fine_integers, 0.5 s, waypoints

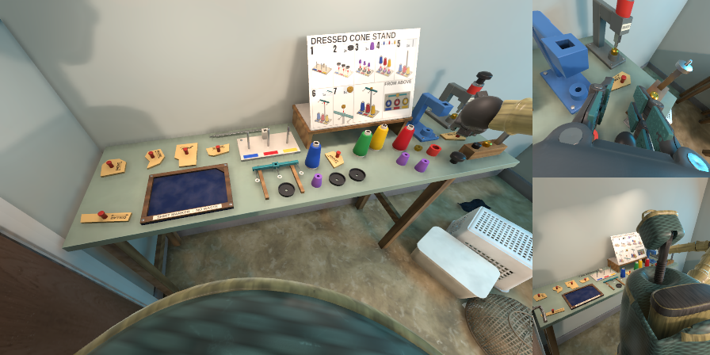R 870 -594 919, 66 -48 -57, -58 -82 1, 36. Camera 128 11 1359, 66 10 -74, 15 -99 0
86999,-59418,91881,24374,-7668,12626,3595

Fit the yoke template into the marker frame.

94792,-66637,88521,23537,-8918,12243,3595
